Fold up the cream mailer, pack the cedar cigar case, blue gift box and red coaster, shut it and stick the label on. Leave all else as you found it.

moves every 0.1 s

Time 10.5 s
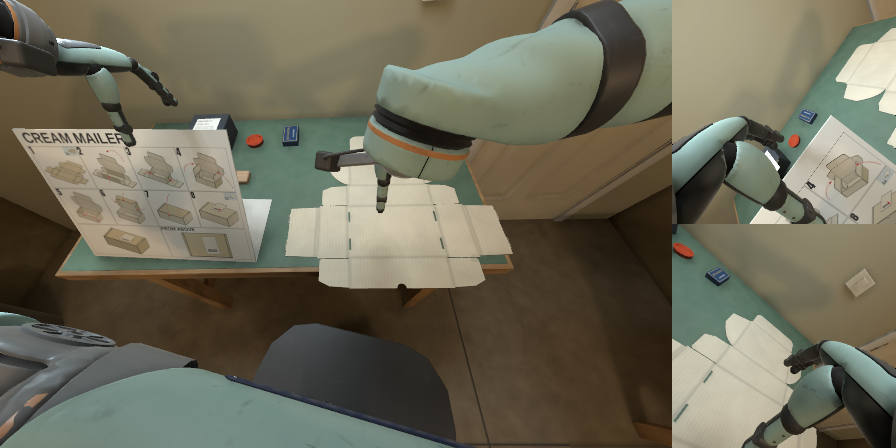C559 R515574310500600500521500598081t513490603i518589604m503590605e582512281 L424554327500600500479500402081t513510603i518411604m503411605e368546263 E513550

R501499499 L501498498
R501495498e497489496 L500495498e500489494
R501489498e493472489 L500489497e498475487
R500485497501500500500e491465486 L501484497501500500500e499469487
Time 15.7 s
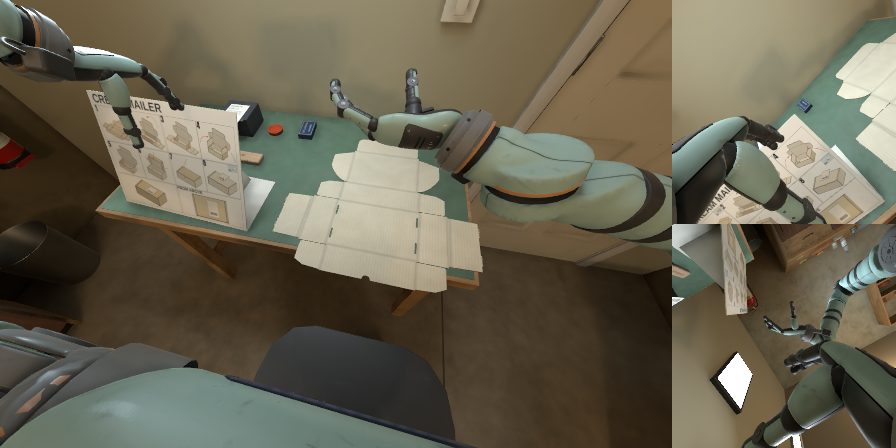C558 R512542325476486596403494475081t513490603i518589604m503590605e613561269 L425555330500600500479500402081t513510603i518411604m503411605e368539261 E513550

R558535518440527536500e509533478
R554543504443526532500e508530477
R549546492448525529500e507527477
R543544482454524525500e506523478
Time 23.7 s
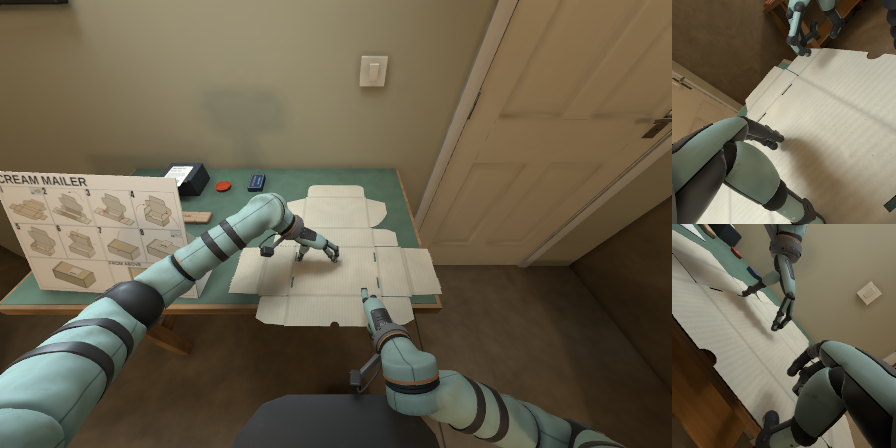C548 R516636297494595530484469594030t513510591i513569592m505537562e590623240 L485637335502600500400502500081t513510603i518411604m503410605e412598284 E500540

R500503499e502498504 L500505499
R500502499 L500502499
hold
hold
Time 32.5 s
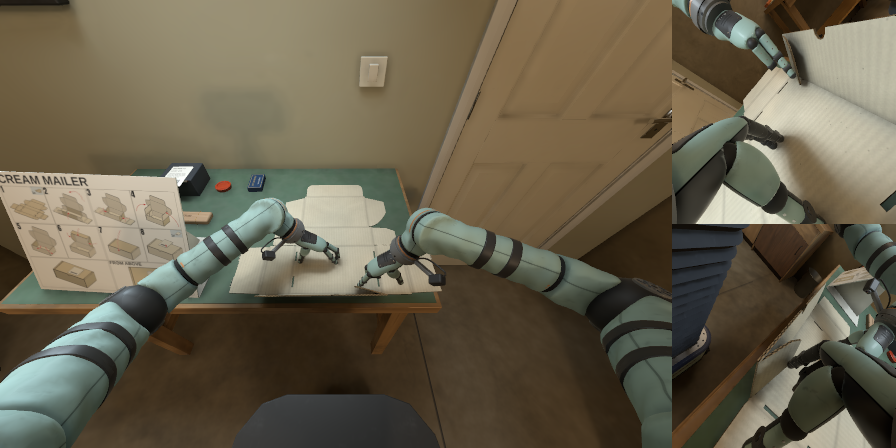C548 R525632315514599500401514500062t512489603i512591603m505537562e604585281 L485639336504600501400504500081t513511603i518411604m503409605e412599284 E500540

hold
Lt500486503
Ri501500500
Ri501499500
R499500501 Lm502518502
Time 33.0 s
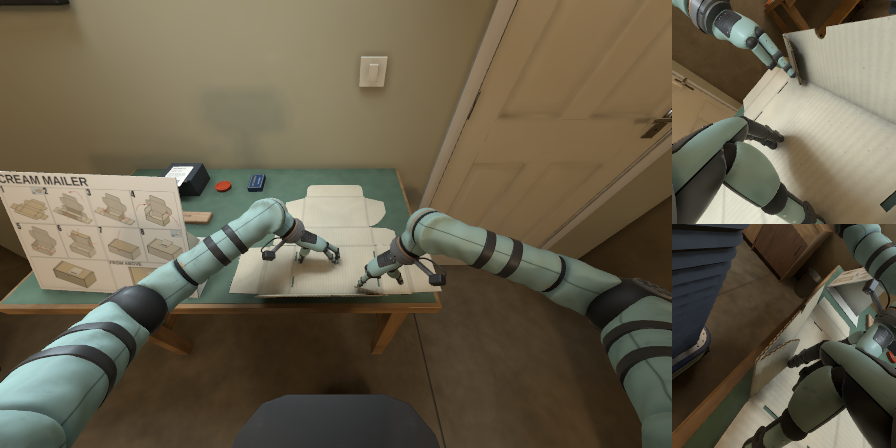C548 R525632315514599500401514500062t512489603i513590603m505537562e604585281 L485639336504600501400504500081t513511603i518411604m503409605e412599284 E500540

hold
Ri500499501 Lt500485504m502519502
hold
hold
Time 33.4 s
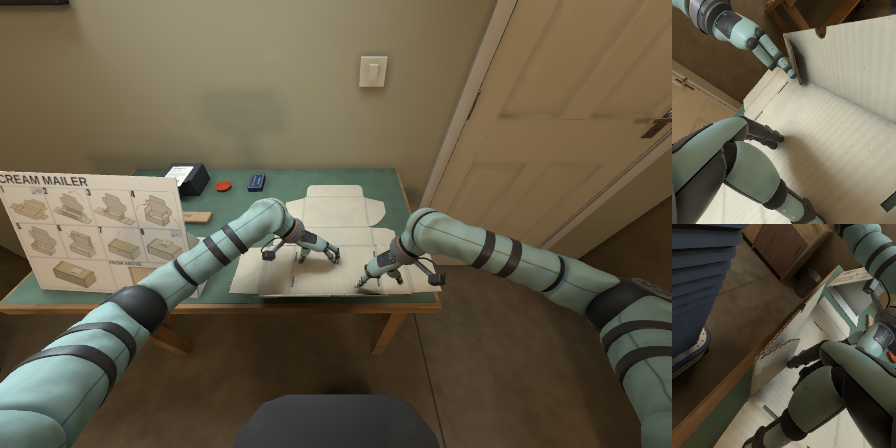C548 R525632315514599500401514500061t512489603i513590604m505537562e604585281 L485639336504600501400504499081t513511603i518411604m503410605e412600284 E500540

hold
R502490499t500507501i500497501
R506479499t501511498i500492501
R512467500500500502500t501515493i500489497 Lm501520502
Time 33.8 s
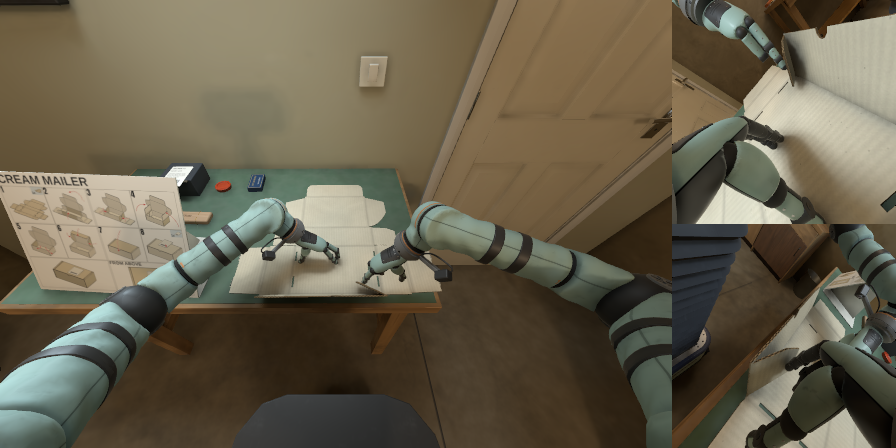C548 R526628315514599500401514500053t513496603i513585605m505537562e606582281 L485639336504600501400504499081t513511603i518411604m503409605e412600284 E500540

R518460502500500503500t500514487i500488490
R523463508500500505500t500509490i500488487
R524473515501500507500i500497494 Lt501486503
R518491528503499509500t500501498i500497496e504506492 Lm502520501
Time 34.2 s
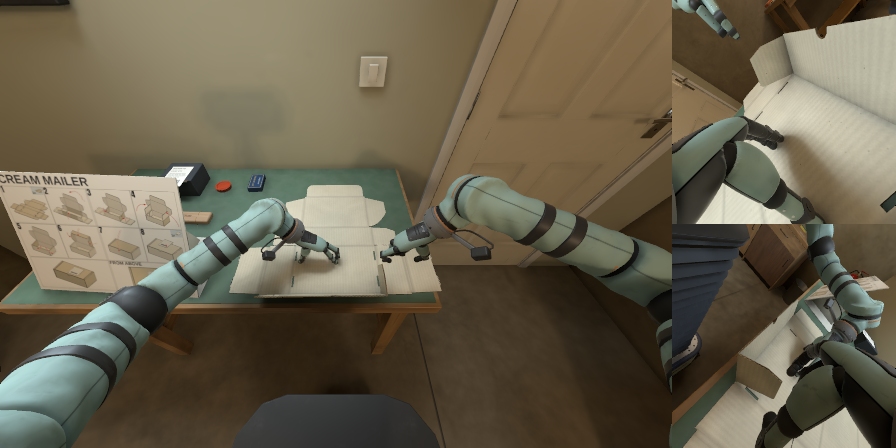C548 R536612320504600503400504500032t513510592i513571594m505537562e614573278 L485639336504600501400504499081t512511603i518411604m503410605e412600284 E500540

R511508540505499510500t500502500i500498500m500500499
R507519546507499510500t500499500i500499498m499500500
R506522548508499510500t500502501i500498500
R506523548508499511500t500507500i501493498m500500498 Lm501519502
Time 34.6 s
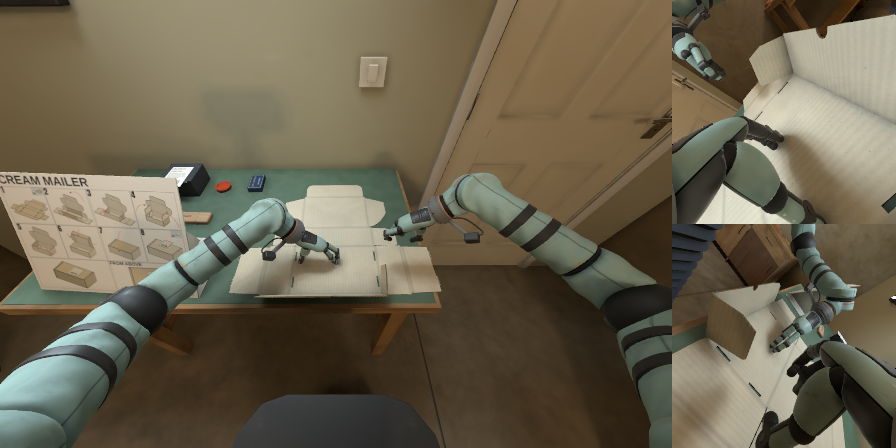C548 R539620341487598512401487497029t513511592i513568593m505537562e608583278 L485639336504600501400504500081t513511603i518411604m504411605e412600284 E500540

R505524546508499510500t500500499i500501500m501500500 Lt501485504
R503529539507500508500t501504498i501496498m501500499 Lm501518502
R500533531505500506500t500496499i499504500m500500501
R498530519
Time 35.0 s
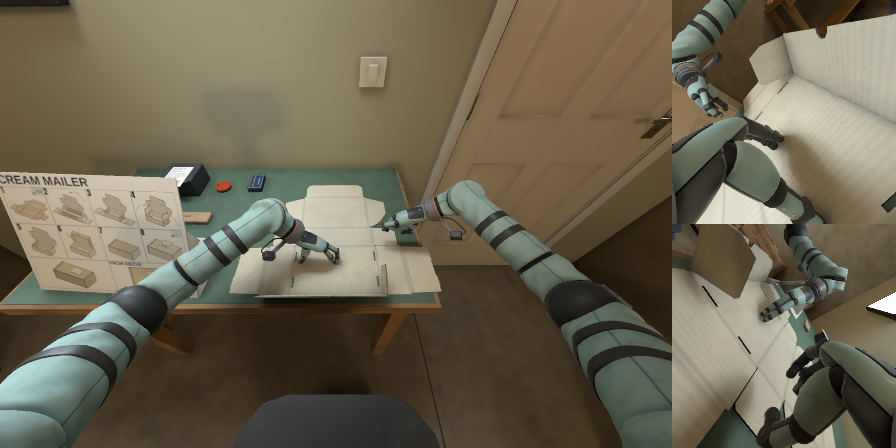C548 R540633356475595519403475494027t513512591i513566592m505537562e596592283 L485639336504600501400504500081t513510603i518411604m504411605e412600284 E500540

R497523509502501500500
R498513503t500499500
hold
Lm501518503
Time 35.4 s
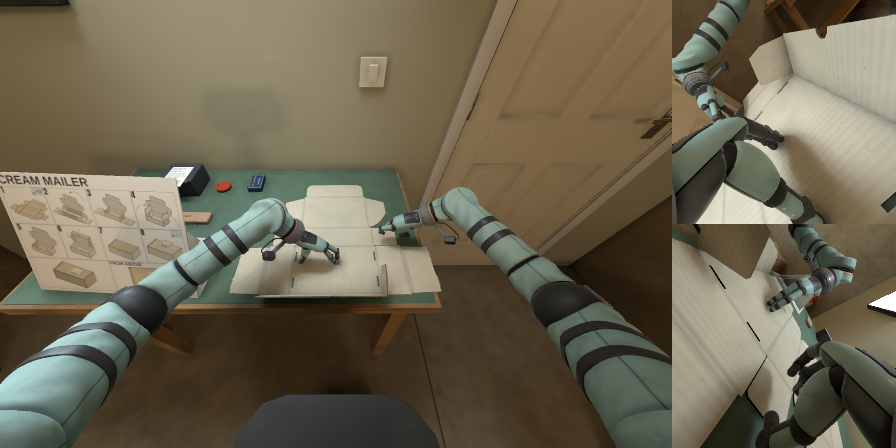C548 R539638358475595520403476495030t513510591i513569592m505537562e592595284 L485639336504600501400504500081t513510603i518411604m504411605e412600284 E500540

hold
R499500500 Lm501517503
R499505502500499499500
R498510504 Lt500487503
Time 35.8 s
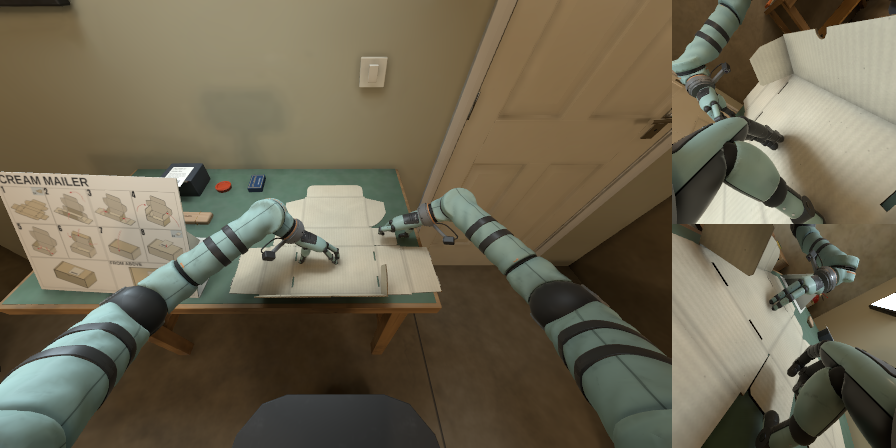C548 R539639359476595520403477494030t513510591i513569592m505537562e592595285 L485639336504600501400504500081t513509604i518411604m504411606e412600284 E500540

R498508503 Lm501517502
R498504501 Lt501488503
R495501501
R492501500t499500500
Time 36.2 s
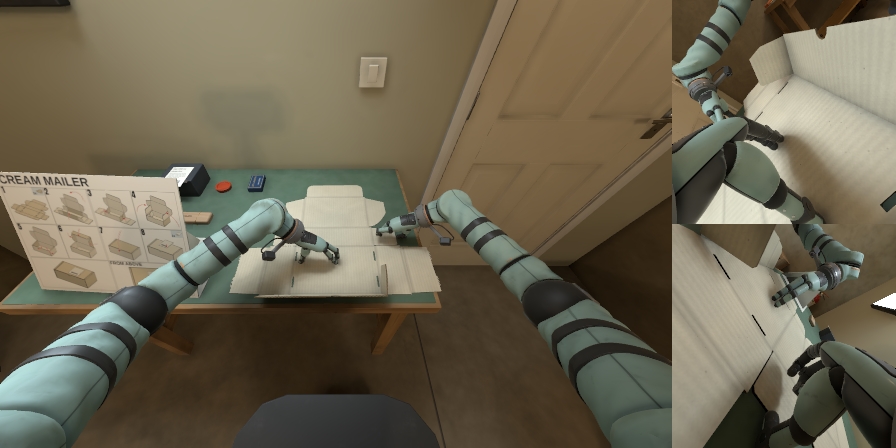C548 R538641359476595520403477494030t513510591i513569592m505537562e589595286 L485639336504600501400504500081t513510604i518411604m503411606e412600284 E500540

R493501500
Lt501488503
R496499501i500500499
R496497501 Lt501488503m501516502
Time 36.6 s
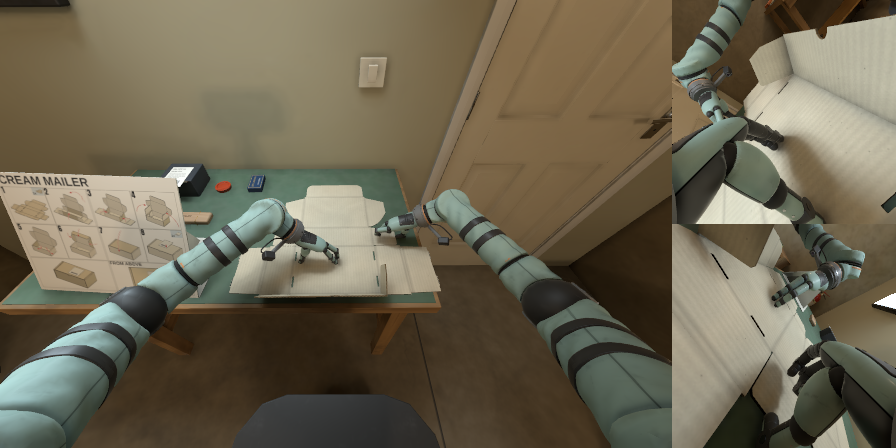C548 R537641359477595520403477494032t513509591i513569591m505537562e589595286 L485639336504600501400504500081t513510603i518411604m504411606e412600284 E500540

R496494500
R496491500500499501500t499502499 Lt501489502m501515501
R495489500
R494487500t499503498
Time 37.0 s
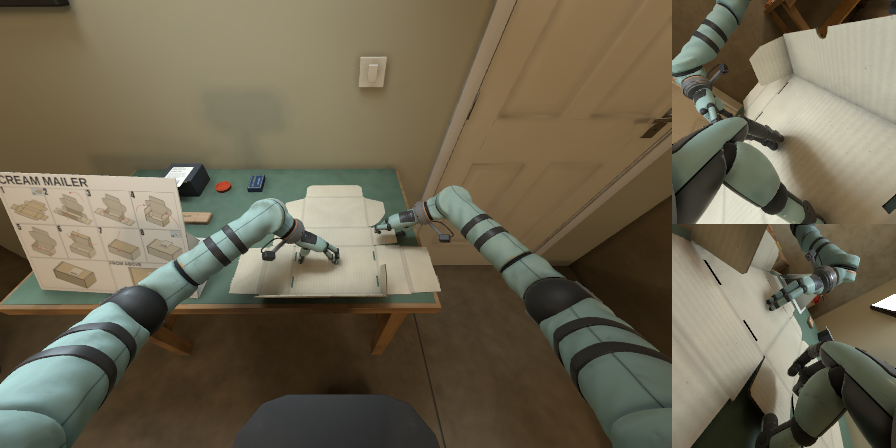C548 R536637359476595520403477493032t513508591i513569591m505537562e589594286 L485639336504600501400504500081t513511603i518411604m504412605e412600284 E500540

R492485500t499504498
R490484500 Lm500514502
R487484500 Lt501487503
R484484500 Lm501513502
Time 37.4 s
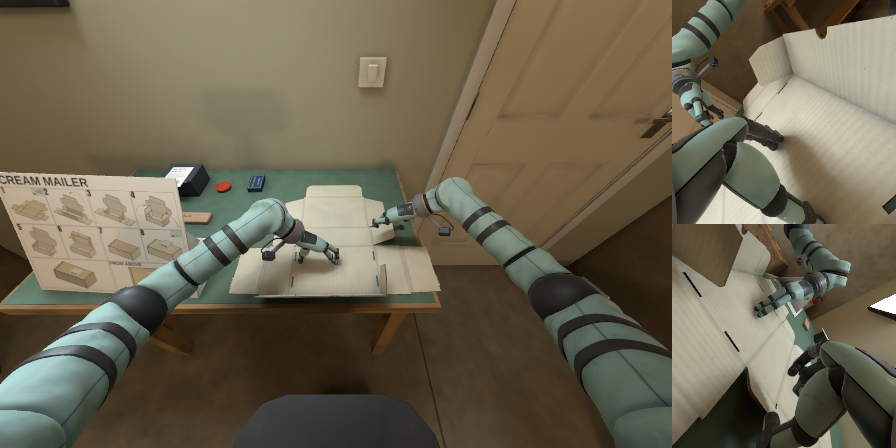C548 R533630359476595520403477494031t512510591i513569591m505537562e590592287 L485639336504600501400504500081t513511603i518411604m503412605e411600284 E500540

R481485500t500503499
R478487500 Lm501513503
R474491500 Lm501512503
R471494500 Lt501488503
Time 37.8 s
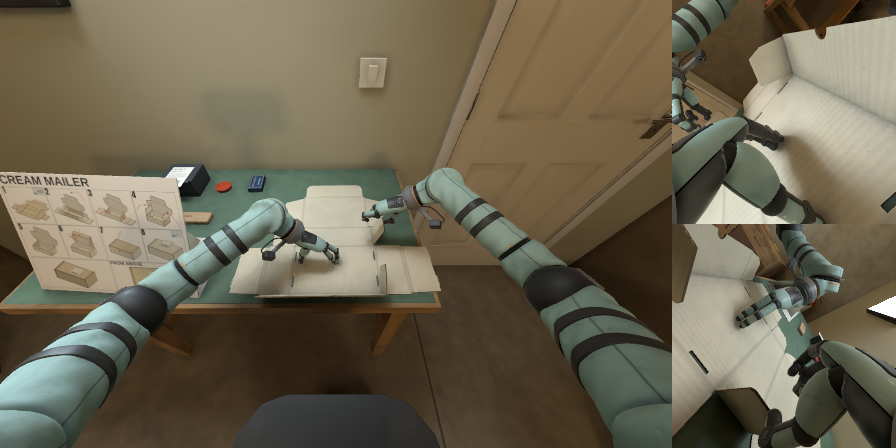C548 R525624359476595520403477493027t512513590i513569591m505537562e589590290 L485639336504600501400504500081t512510603i518411604m503411605e412600285 E500540

R470502500t501499500
R470508501
R472513500t502496501
R475517500t502494501 Lt502490503
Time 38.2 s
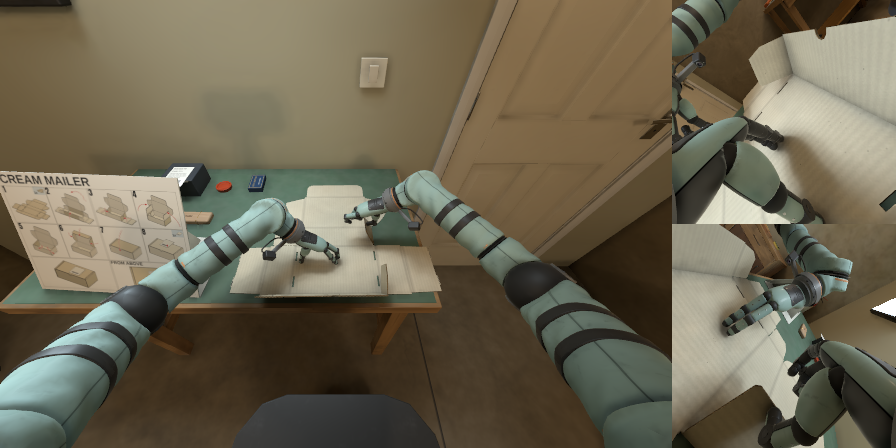C548 R513627359476595520403477493028t513512590i513569591m505537562e582591292 L485639336503600501400503500081t513509604i518411604m503410606e413599285 E500540

R477517500t502495500
R481518500t501497500 Lt501491502m501513502
R486519499 L498511498
R490518500 L498510499m501512502
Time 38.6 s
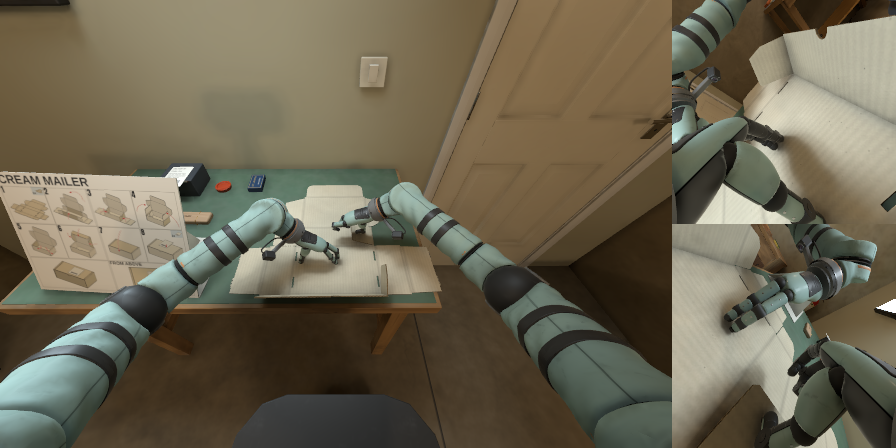C548 R505636358476595520403476493031t514509591i513569591m505537562e575595292 L485639336503600501400503500081t513509604i518411604m504411605e412599284 E500540

R494511500 Lt501491502
L498511498
Rt499500499 L498511498t500492502
hold
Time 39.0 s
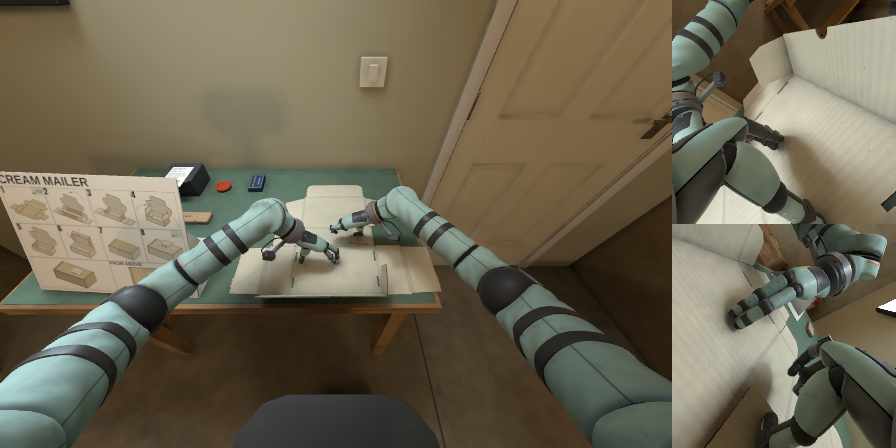C548 R504638358476595520403477493031t513509591i513569591m505537562e573596292 L485639336503600501400503500081t513510603i518411604m504411605e412599284 E500540

R501498500
R502491500
R504481500 Lm501511502
R510469499499501499500 Lt501492501
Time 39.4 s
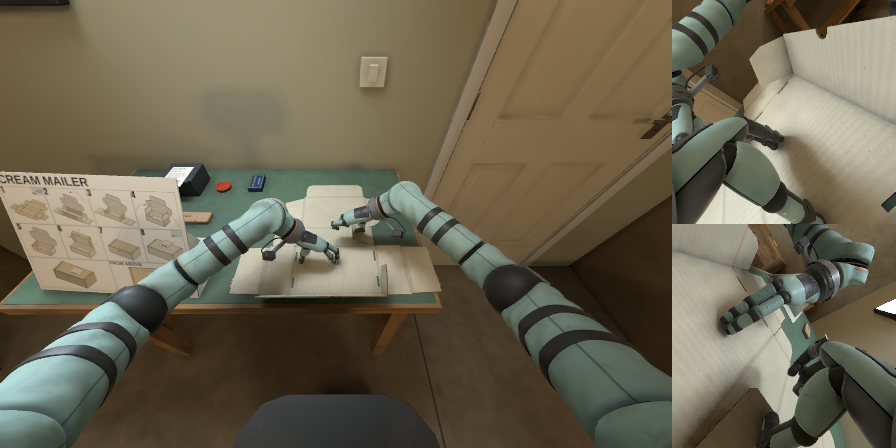C548 R506632358476595520403477494031t513510591i513569591m505537562e575595292 L485639336504600501400504500081t513510603i518411604m504411605e412599284 E500540

R517461497498501498500e524480505 Lt501493501
R526463493497500498500t500501500 Lt501494501
R534471489496500498500 Lt501495501
R539482484495500499500 Lt500496500m500511501
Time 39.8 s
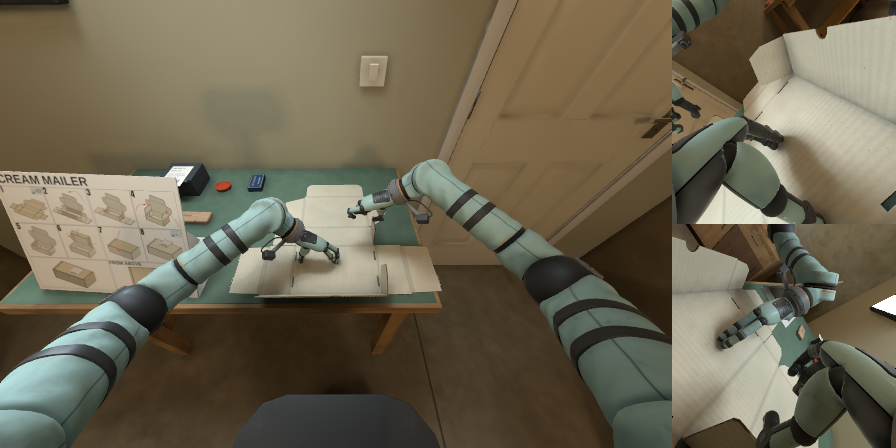C548 R518617354479596517402480496030t513510591i513569591m505537562e588587292 L485639336503600501400503500081t513510603i518411604m504411605e412599284 E500540

R543493480494500500500
R546498479494500500500
R546500478494499500500 Lm501510502
R545505478495499500500
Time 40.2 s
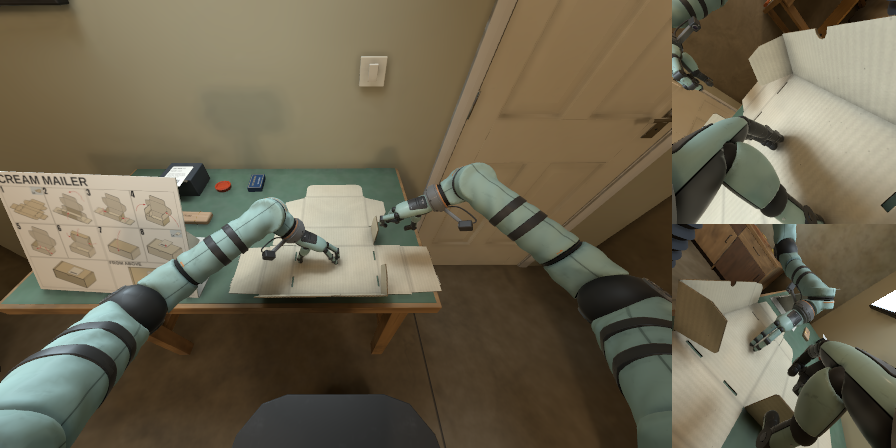C548 R536616346479597510402479497030t513511591i513569591m505537562e603585282 L485639336503600501400503500081t513511602i518411604m503411605e412599284 E500540

R543511478495499501500
R540518479494500502500
R538525480494500502500
R532531482495499501500
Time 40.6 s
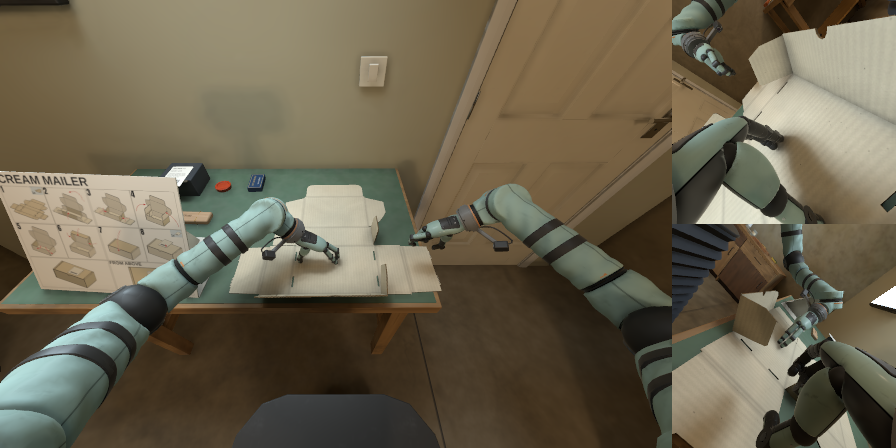C548 R556626335477597502403477498030t513511591i513569591m505537562e613586271 L485639336503600501400503500081t513510602i518411604m503411605e412599284 E500540

R524533486497499501500
R513528492498500500500 Lm501510503
R505520497 Lt501496501
R501510499
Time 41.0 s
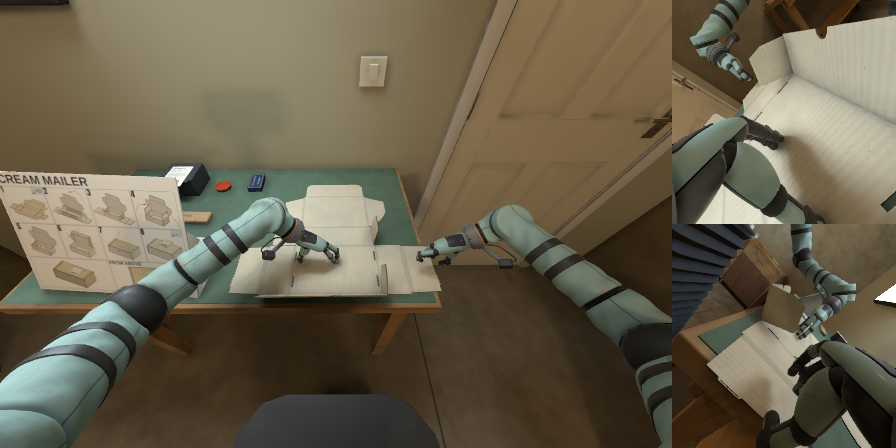C548 R562637332476597500403476499030t513511591i513569591m505537562e613591266 L485639336503600501400503500081t513510602i518411604m504411605e412599284 E500540

hold
R499500500
Lm500509502
hold
Lt501495501
hold
Lm501508502
hold
hold
hold
R499499500
Lm500508502
hold
Lm500507502
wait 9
Lm501506502
hold
hold
hold
hold
hold
hold
Lm500506502
hold
hold
hold
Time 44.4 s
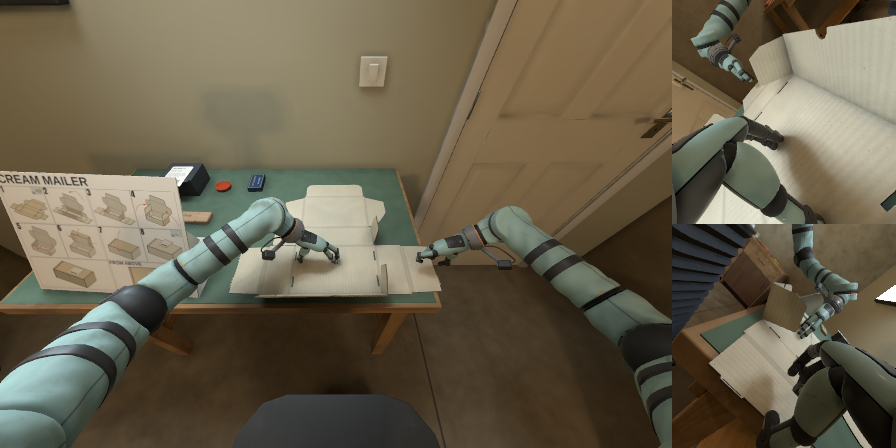C548 R561637332476597500403476499030t513511591i513569591m505537562e613591266 L485639336503600501400503500081t513510602i518411604m503411605e412599284 E500540

R499505501500500501500
R498511502
R498509501
R498505501
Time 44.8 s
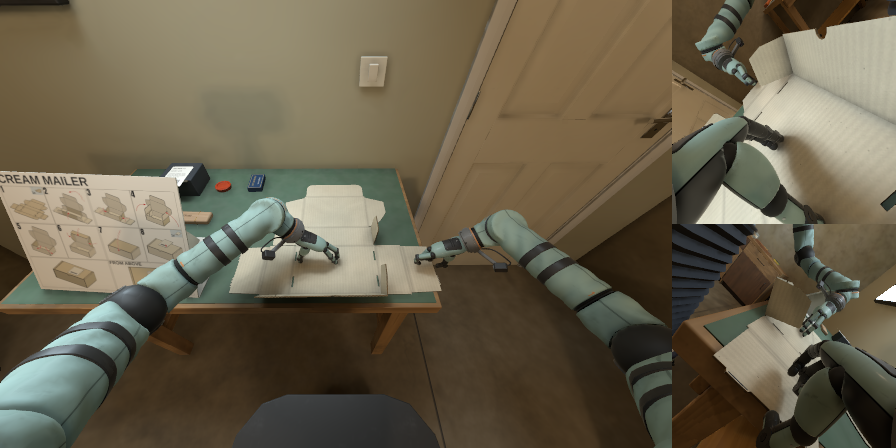C548 R561640332475597500403475499030t513511591i513569591m505537562e612593267 L485639336503600501400503500081t513510602i518411604m503411605e412599284 E500540

R494502500
R491499500
R494499500 Lm500505501
R497499500
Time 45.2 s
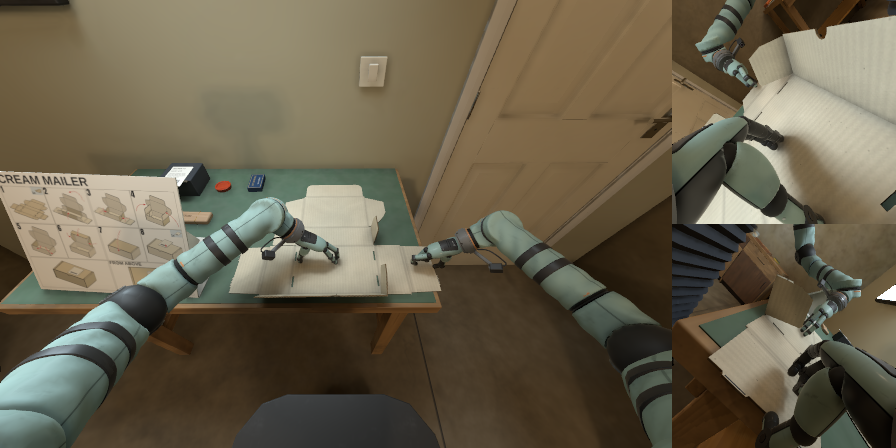C548 R559641333476597500403476499031t513509591i513569591m505537562e611594267 L485639336503600501400503500081t513510602i518411604m503411605e412599284 E500540

R498497500t500501500
R497495500
R497493500
R497490500
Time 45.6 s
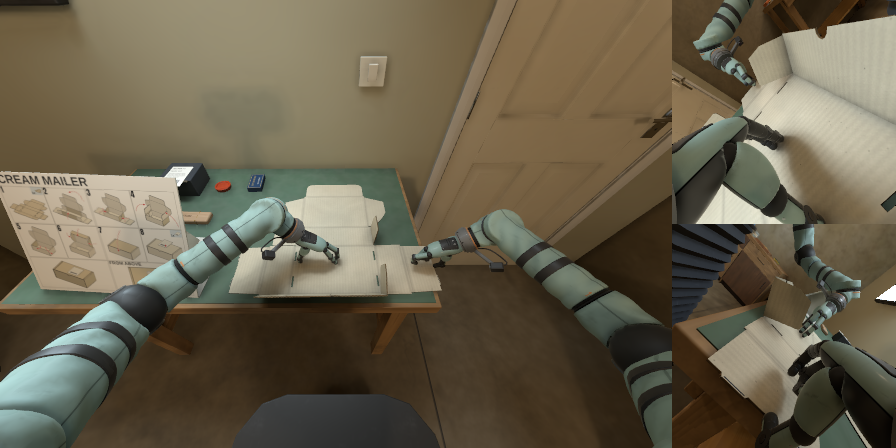C548 R559640332476597500403476499031t513509591i513569591m505537562e611593267 L485639336503600501400503500081t513510602i518411604m503411605e412599284 E500540

R496488500t499502499
R495487500499499500500 Lm501505503
R493485500t500502499
R491483501500500500500
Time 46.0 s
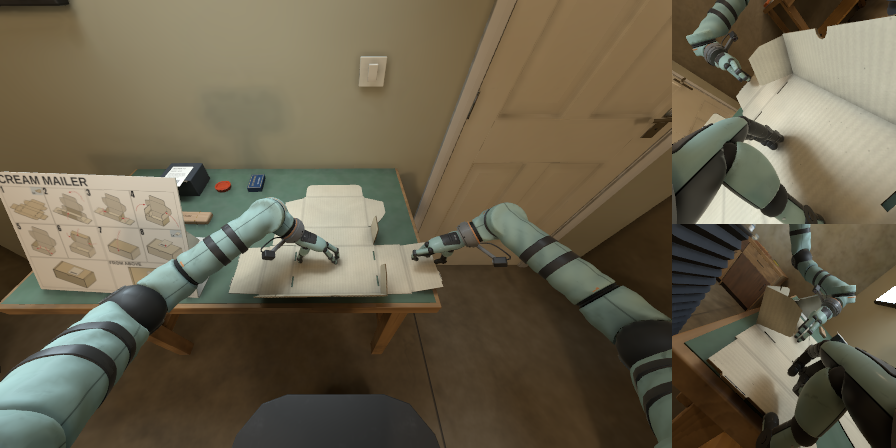C548 R558634332476597499403476498031t513509591i513569591m505537562e612591268 L485639336503600501400503500081t513510602i518411604m504411605e412599284 E500540

R488483500t500503499 Lm500504502
R486483500
R485485500
R486488500
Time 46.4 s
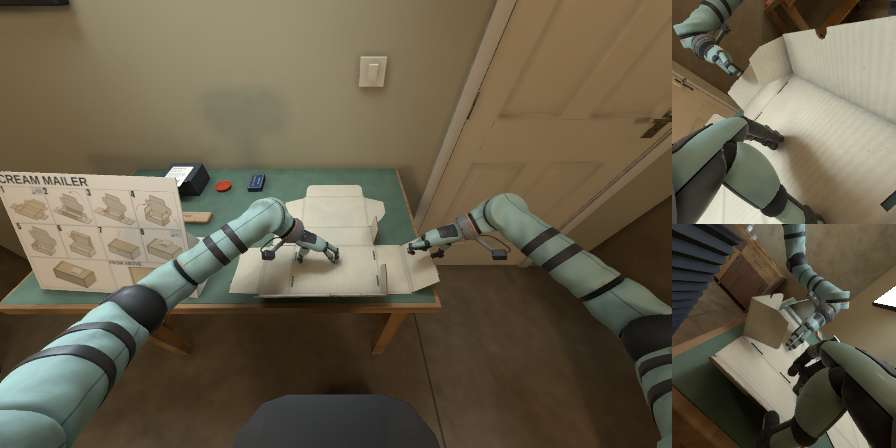C548 R553627332476597500403476499030t513510591i513569591m505537562e613588269 L485639336503600501400503500081t513510602i518411604m503411605e412599284 E500540

R490493500
hold
hold
hold
hold
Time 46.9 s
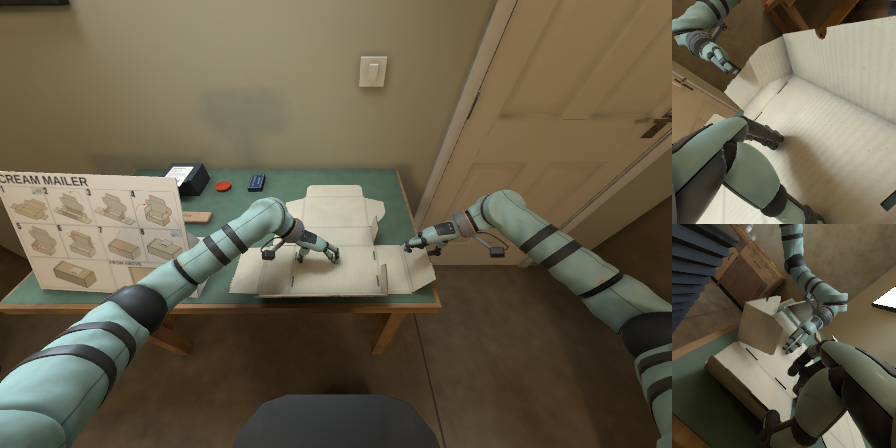C548 R551625332476597499403476499029t513511590i513569591m505537562e613588270 L485639336503600501400503500081t513510602i518411604m503411605e412599284 E500540

Rt500500499
hold
hold
Rt500499500
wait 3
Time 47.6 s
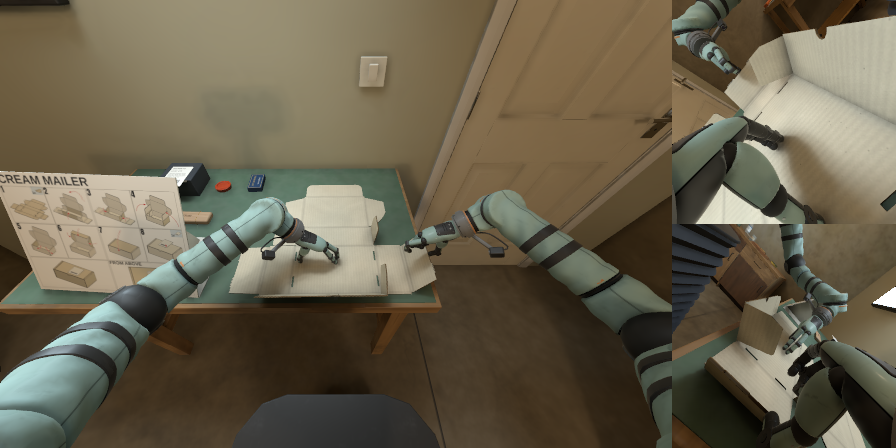C548 R551625332476597499403476499031t513510591i513569591m505537562e613588270 L485639336503600501400503500081t513510602i518411604m503411605e412599284 E500540

R509503501500500502500
R519507501500500503500 Lm500503501
R522514501500500506500
R521521500500500508500
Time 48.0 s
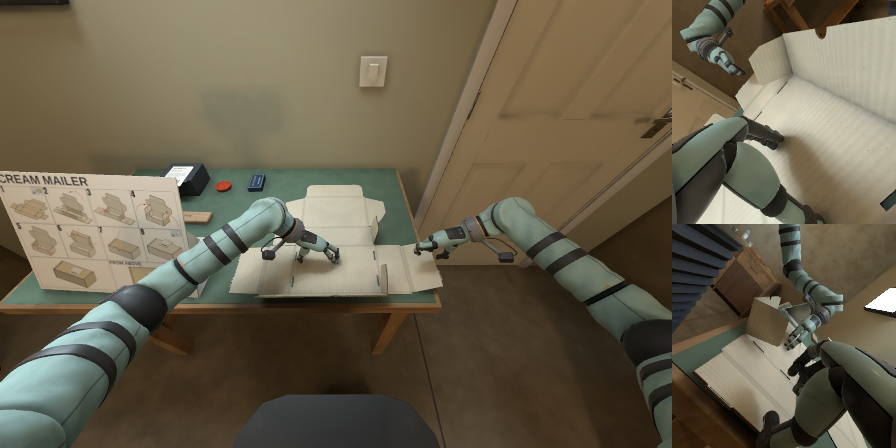C548 R559630333469595499405469499030t513510591i513569591m505537562e613590267 L485639336503600501400503500081t513510602i518411604m503410605e412599284 E500540

R512524500500500506500
R501523500
R491515500500500500500
R483504500
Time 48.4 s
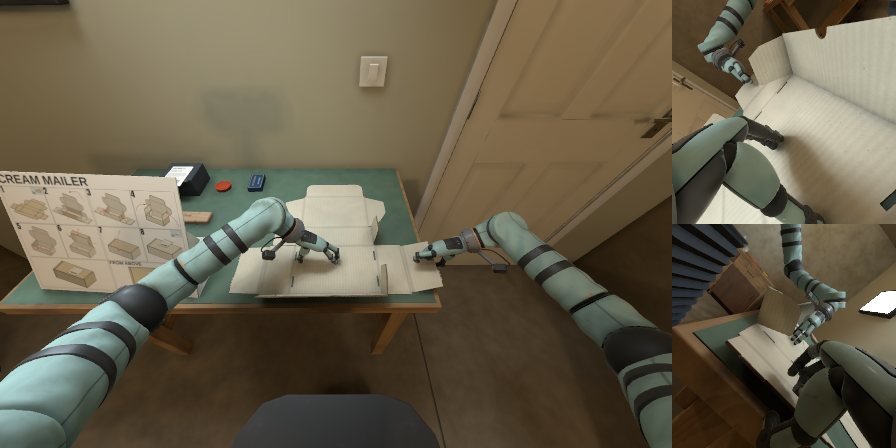C548 R558639332465594499406465498030t513510591i513569591m505537562e610595266 L485639336503600501400503500081t513510602i518411604m503410605e412599284 E500540

R480494500e498498504 Lm501504502
R481485500
R483472500 Lt502496500
R483463500
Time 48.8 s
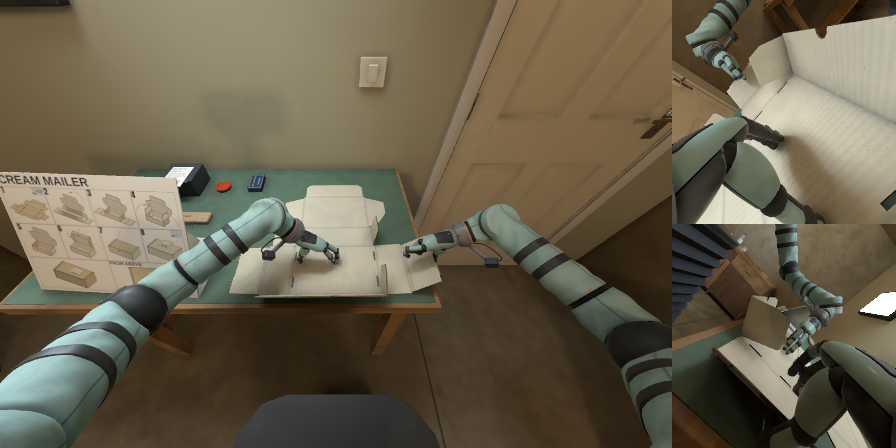C548 R550630332466594499406466498030t513510591i513569591m505537562e611593268 L485639336503600501400503500081t513510602i518411604m504410605e412599284 E500540

R480461500 Lm500504502
R475463500500500499500
R470468500500500497500
R464473500500500495500
